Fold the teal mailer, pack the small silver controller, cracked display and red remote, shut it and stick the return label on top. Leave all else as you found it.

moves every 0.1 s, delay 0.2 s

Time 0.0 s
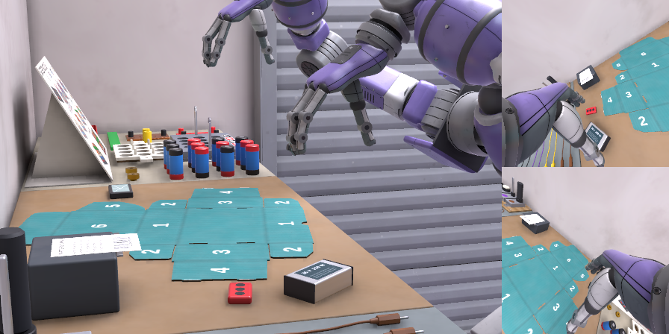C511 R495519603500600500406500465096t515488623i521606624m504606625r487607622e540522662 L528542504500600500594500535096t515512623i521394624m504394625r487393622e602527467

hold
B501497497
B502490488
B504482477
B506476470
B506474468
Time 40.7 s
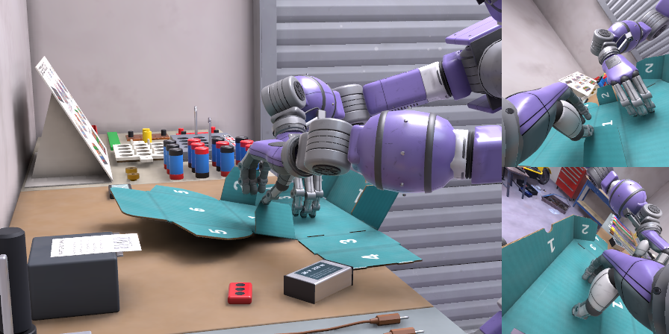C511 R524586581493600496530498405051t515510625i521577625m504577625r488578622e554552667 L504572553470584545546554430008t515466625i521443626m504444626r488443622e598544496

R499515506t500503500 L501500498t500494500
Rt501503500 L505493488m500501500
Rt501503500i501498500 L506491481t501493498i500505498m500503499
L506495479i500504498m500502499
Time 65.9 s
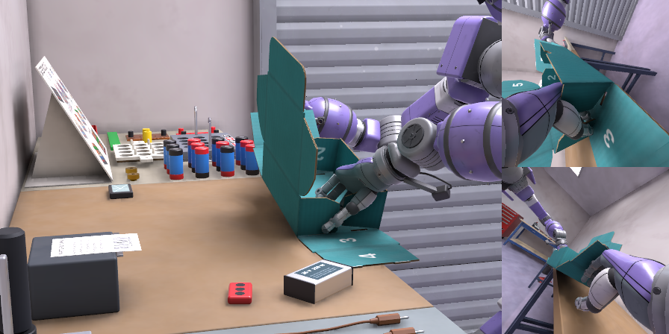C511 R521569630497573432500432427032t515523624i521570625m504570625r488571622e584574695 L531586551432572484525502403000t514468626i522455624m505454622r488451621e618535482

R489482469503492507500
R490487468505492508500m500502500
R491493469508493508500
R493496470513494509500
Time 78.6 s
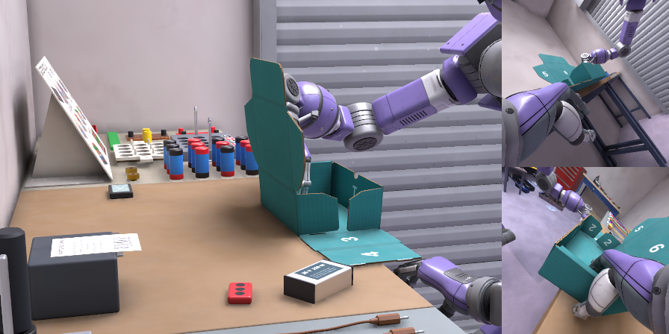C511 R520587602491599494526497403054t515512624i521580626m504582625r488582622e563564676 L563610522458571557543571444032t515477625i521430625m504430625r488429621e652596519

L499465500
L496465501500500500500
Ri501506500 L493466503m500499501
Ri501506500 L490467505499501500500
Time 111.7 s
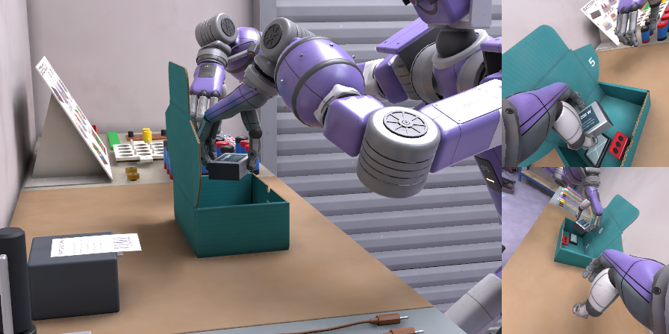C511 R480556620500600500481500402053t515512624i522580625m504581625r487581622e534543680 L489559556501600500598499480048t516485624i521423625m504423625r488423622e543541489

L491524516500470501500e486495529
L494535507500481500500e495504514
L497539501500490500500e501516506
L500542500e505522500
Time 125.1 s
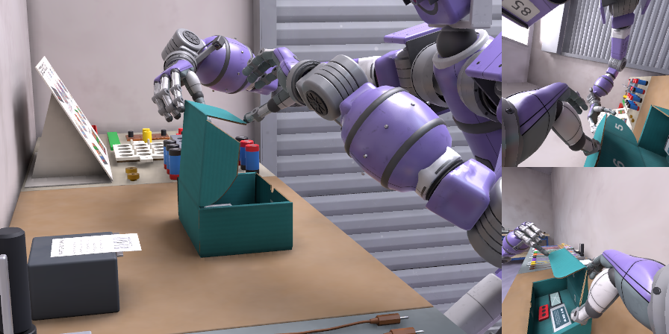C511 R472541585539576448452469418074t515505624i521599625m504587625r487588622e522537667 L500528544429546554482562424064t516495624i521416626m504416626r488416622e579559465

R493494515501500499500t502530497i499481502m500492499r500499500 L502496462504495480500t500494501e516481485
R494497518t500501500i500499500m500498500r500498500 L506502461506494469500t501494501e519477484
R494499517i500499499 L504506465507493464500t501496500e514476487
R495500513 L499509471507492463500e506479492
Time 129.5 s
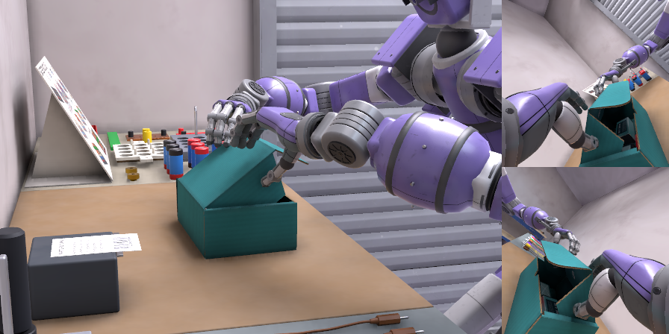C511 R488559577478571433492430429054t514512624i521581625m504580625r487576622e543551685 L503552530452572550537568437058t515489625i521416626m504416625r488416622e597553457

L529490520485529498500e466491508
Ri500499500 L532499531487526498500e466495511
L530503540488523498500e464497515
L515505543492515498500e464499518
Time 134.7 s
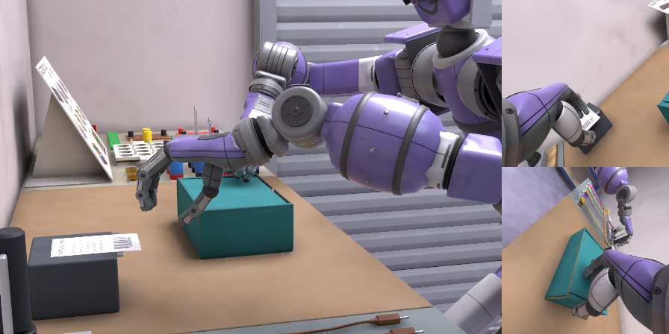C511 R497568579462592501499501400059t515510625i521584626m504584625r487585622e526538673 L471563490449586501586551496035t515478624i521428625m504428626r488428622e584548458

L494518495498483525500e510576538
L496516493498487519500e509560537
L499510494e505529521
L500503497499497502500e501508507
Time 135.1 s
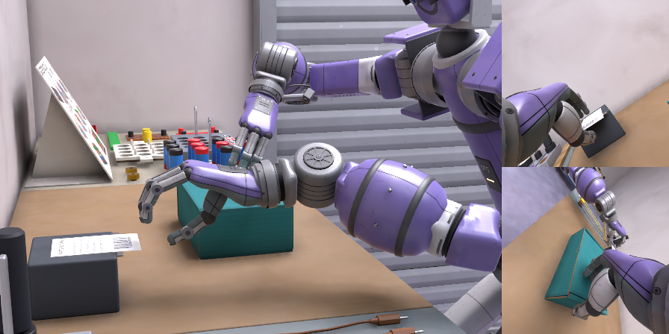C511 R497568579462592501499501400060t515510625i521584625m504584625r487585622e526538673 L469568489427568487566574512035t515478624i521428625m504428626r488428622e587569467

Ri500501501
hold
hold
hold
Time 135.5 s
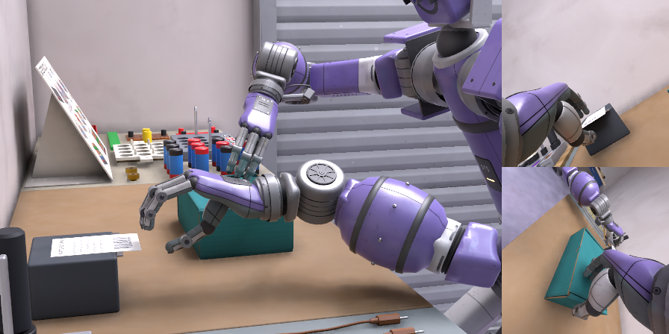C511 R497568579462592501499501400059t515510625i521584625m504584625r487585622e526538673 L469569488425564483563577514035t515478624i521428625m504428626r488428622e588577473

hold
L499501499
hold
Ri500502500 L499500500
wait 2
R499494500 L490504497
R498486501501500499500 L481506495500501500500
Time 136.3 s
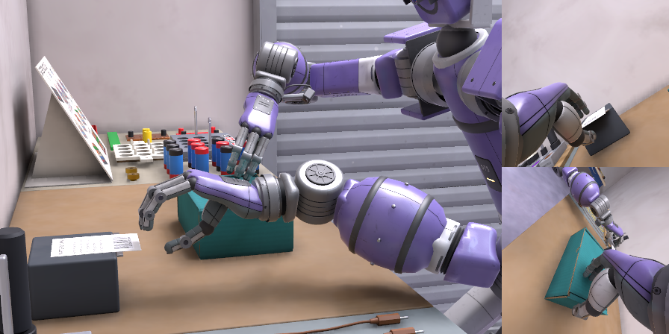C511 R497568579462592501499501400059t515510625i521584625m504584625r487585622e526538673 L468569488425564483563577514035t515478624i521428625m504428626r488428622e588577473

R489481505501498493500i500499500 L481505495
R478480512500497485500i500499500 L485503496
R467482518499496478500 L490502498
R461486521499494473500 L493501499
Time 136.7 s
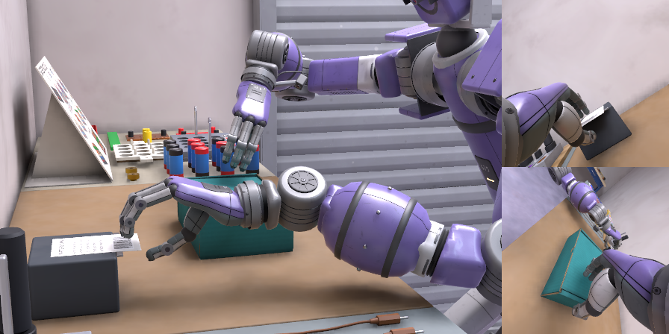C511 R492560581473596502501502400060t515510625i521585625m504584625r487585622e525534671 L461571485425564484563577514035t515478624i521428625m504428626r488428622e582577475

R471490516499495480500
R489496506500498492500
hold
L500500500
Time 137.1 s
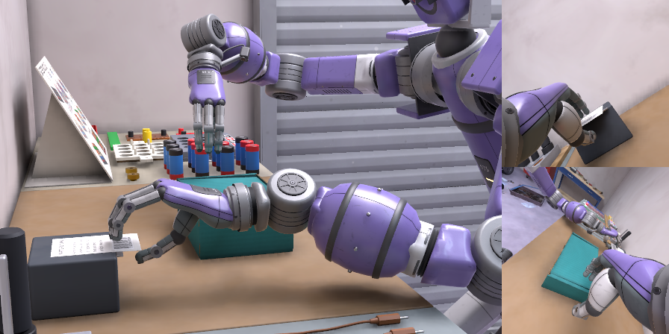C511 R482556588500600500509500400060t515510625i521585625m504584625r487585622e520533665 L459572485425564484563577514035t515478624i521428625m504428626r488428622e581577476

hold
hold
hold
L501499500
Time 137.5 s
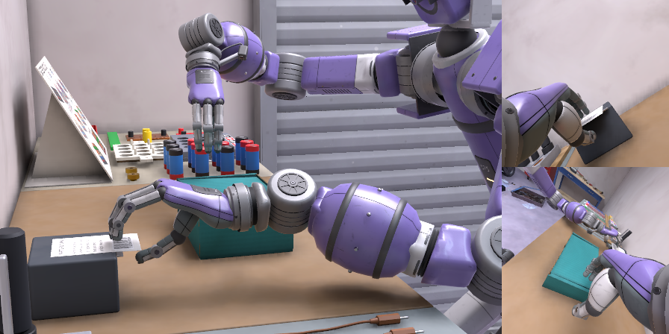C511 R482556588500600500508500400060t515510625i521585625m504584625r487585622e520533665 L459572485425564484563577514035t515478624i521428625m504428626r488428622e581577476

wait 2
Lt500499500i500501500m500502500r500501500
Lt500495500i500505500m500506500r500505500
hold
Lt500496500i500505500m500506500r500505500
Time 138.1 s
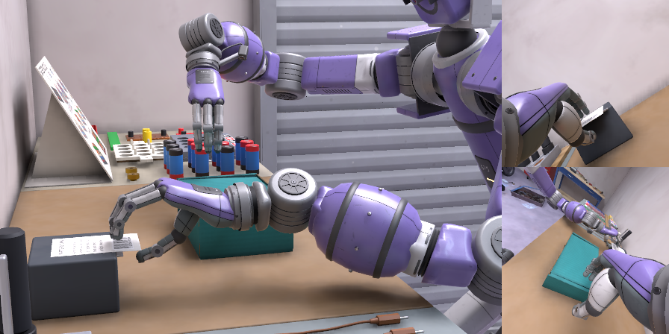C511 R482556588500600500508500400060t515510625i521585625m504584625r487585622e520533665 L459572485425564484563577514034t515478624i521429625m504429626r488428622e581577476

Lt500496500i500505500m500506500r500505500
Li500505500m500506500r500505500
Lt500496500i500505500m500506500r500505500
Lt500496500i500505500m500506499r500505500
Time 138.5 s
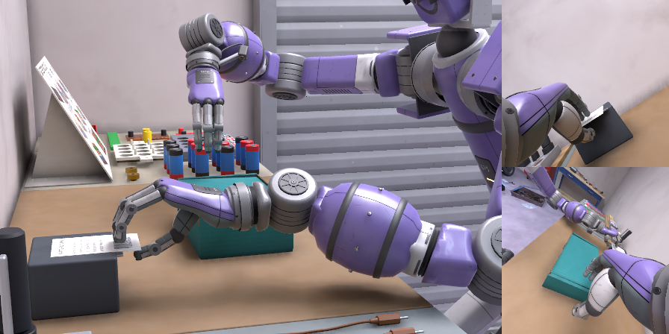C511 R482556588500600500508500400060t515510625i521585625m504584625r487585622e520533665 L459572485425564484563577514023t515473624i521435625m504436626r488434622e581577476

Lt500496500i500505500m500506500r500505500
Lt500496500i500505500m500501499r500505500
Lt500496500i500505500r500505500
Lt500496500i500505500r500505500
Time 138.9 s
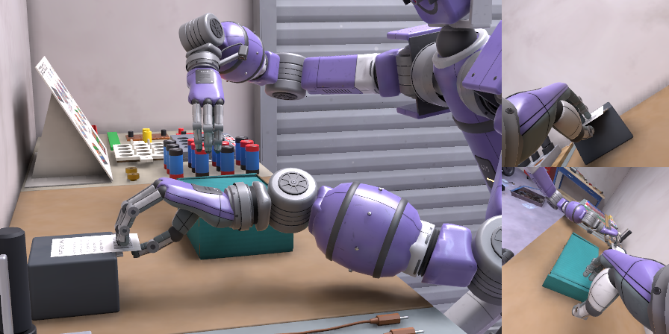C511 R482556588500600500508500400060t515510625i521585625m504584625r487585622e520533665 L459571485425564484563577514011t515468624i521442625m504442626r488441622e581577476

Lt500496500i500501500r500505500
Lt500495500r500504500
Lt500494500i500500499r500501499
Lt501491498i499508498m500501500r500503499
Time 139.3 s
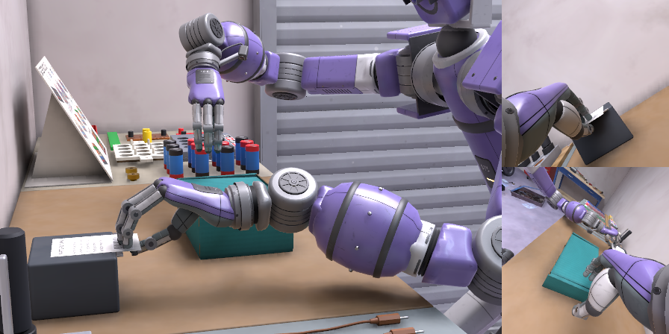C511 R482556588500600500508500400060t515510625i521585625m504584625r487585622e520533665 L459571485425564484563577514008t515465625i521444626m504442625r488446622e581577476

Lt501492497
Lt501492497i499510498m500503500
Lr501504498
hold
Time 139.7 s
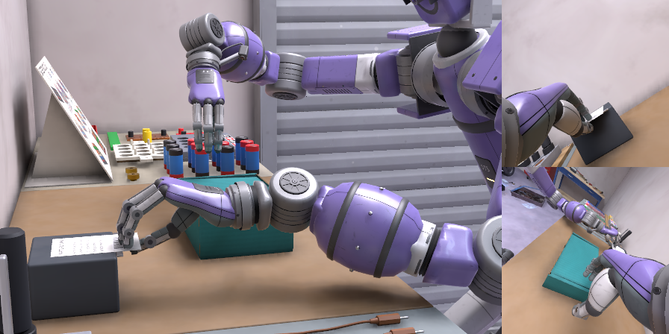C511 R482556588500600500508500400060t515510625i521585625m504584625r487585622e520533665 L459571485425564484562577513004t515462624i521444626m504442625r487446622e581577476

Lt501492498i500508497m500501499
Ri500499500m500499500r500499500 Lt501491497i500508497m500501499r500502499
R506501496501495501500t500505500i500494500m500495500r500495500 L500497499t501489497i500509497
R513501490503489503500t500510500i500490500 L500488500
R512501491503490503500i500495500m500495500r500495500 L501472503500505499500t500490497i499511496m500502500
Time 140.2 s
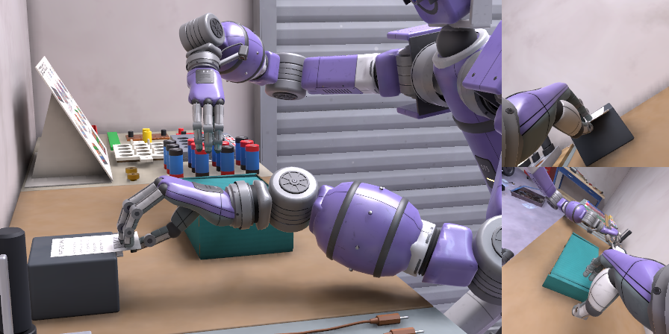C511 R482556588500600500508500400060t515510625i521585625m504584625r487585622e520533665 L459571485425564484562577513003t515462624i521445626m504444625r488447622e581577476

R506500496t500504500i500495500m500495500r500495500 L504457507500513499500t500490496i499512495m500503499r501502499
R502499500500499500500i500499500m500498500r500495500 L508453514499522499500t501490496m500504499
Rt501510498i500492499m500497499 L511462519499527499500t502488496i499510496m500505498
Rt500501500i500499500m500498500 L510473515500522499500t502487495i498510496
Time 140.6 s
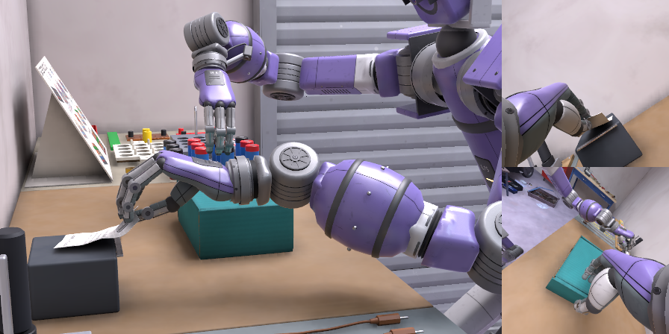C511 R486557585497600503520504402044t515518625i521577626m504578625r487578622e519533663 L460559487424564490564577508000t515458623i521448626m504444625r488449621e580568469

L507487508501513499500t502485495i498511496
L504495505501507500500t502485494i498513495m500506497
Rt500498500i500501500 L503497504500505500500t503483493
L503498505500505500500t503482493i498515494m501507497
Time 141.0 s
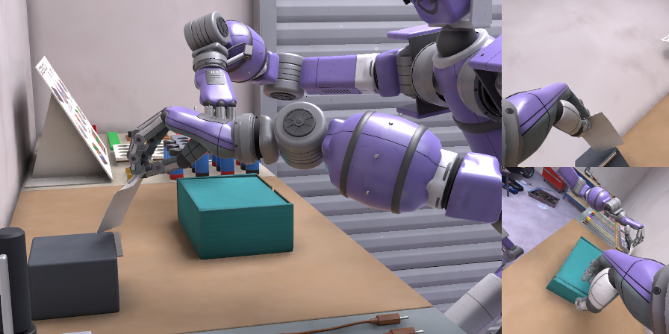C511 R486557585497600503520504402039t515520625i521574625m504575625r487575622e519533663 L464548494426565514564576487000t515458624i521448626m504445625r488449620e584549459

L503497504500505500500t503481492i498515493m501507497
L503497505500506500500t503480491i498516493
L503497505500506500500t504479490
L503498504500505499500
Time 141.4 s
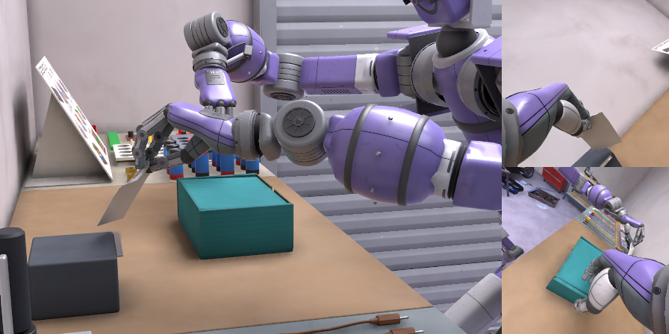C511 R486557585497600503520504402040t515519625i521574625m504575625r487575622e519533663 L465547496427565518563576483000t515458624i521449626m504446625r488450620e584546458

L503498506500505499500t503477489i496517492m500508496r500501500
L503497507500506500500
L503497505500505500500t504475488i496518491m500509495
Re499500500 L501497506500504500500e498472499
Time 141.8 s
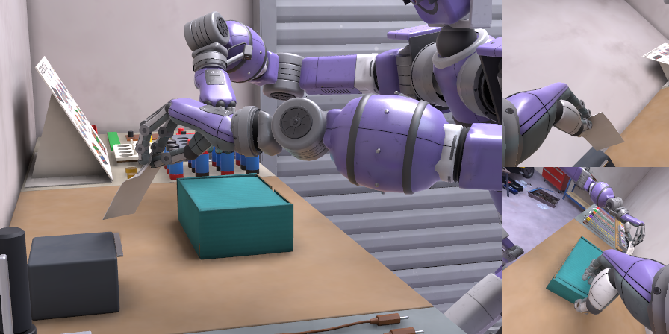C511 R486557585497600503520504402040t515519625i521574625m504575625r487575622e519533663 L466546499429566525562575477000t515458623i521449626m504446625r488450620e585536456

L500498510500505500500t506474487i500520490m501509495r500501499e493463501
Re500502500 L502497506500505500500t506473486r500502499e495456503
Re500497501 L507497503500507499500t506472486i498521490m501510495e496452506
L512494512500515499500t506471485i499522489r500501500e494453510
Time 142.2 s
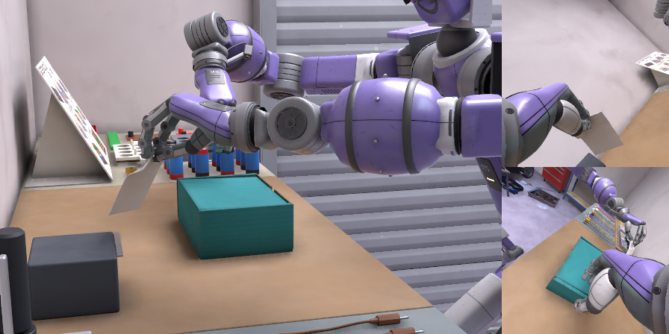C511 R486557585497600503520504402040t515519625i521574625m504575625r487575622e519533662 L467544502430565530559576473000t514457623i521449626m504446624r488451620e583526456

R500500500 L516493522499521499500e491466511
L517496530498523498500t506469483i498523488m500511494r500501500e489479510
L518499539499524498500e485491509
L519501547500526498500t507468482i498524487e482501508
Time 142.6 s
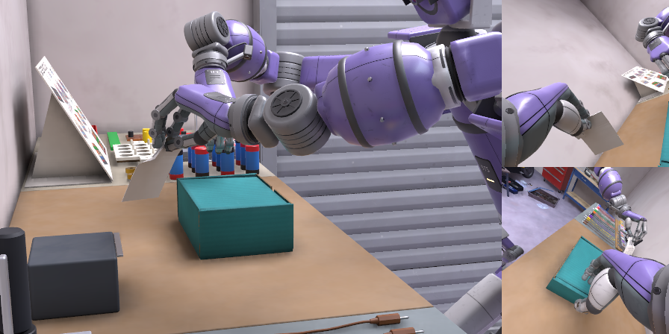C511 R486557585497600503520504402040t515519625i521574625m504575625r487575622e519533663 L473541510440566545551575459000t514457623i520449626m504446624r488452620e580506460

L519502553500525498500t507467481i498525487m502512493r500501500e479508508
L519502557499524499500e476510510
L518502557499521499500t507465480i497525486r500501499
L516502553500519499500t507465479i497526485r500502499
